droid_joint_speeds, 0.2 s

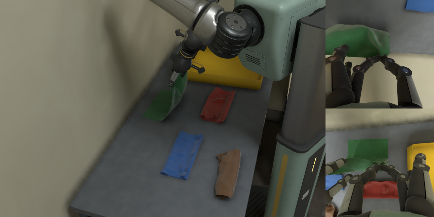R joints 110 7 -119 117 -52 -18 -103, 477 51 207, 37 21 -91, 49 -87 -1, 0, tips 0 -8 146, 23 87 141, 0 8 147, -23 78 145. L joints 117 18 -131 143 -71 -22 148, 398 194 206, 37 20 -91, -48 88 0, 0, tips 0 11 146, 23 -77 145, 0 -6 148, -23 -78 145. Torso joints 821. Base. Camera -532 969 998, 63 -48 -61, -65 -76 -7

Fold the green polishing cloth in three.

[-0.08, -0.06, -0.07, 0.06, -0.04, 0.04, 0.08, 1.00, 0.000, 0.000, 0.000, 0.000, 0.000, 0.000, 0.000, 0.000, 0.000, 0.000, 0.000, 0.000, -0.20, -0.03, 0.00, 0.02, 0.10, -0.09, 0.06, 1.00, 0.000, 0.000, 0.000, 0.000, 0.000, 0.000, 0.000, 0.000, 0.000, 0.000, 0.000, 0.000, 0.003, 0.000, 0.000, 0.00]
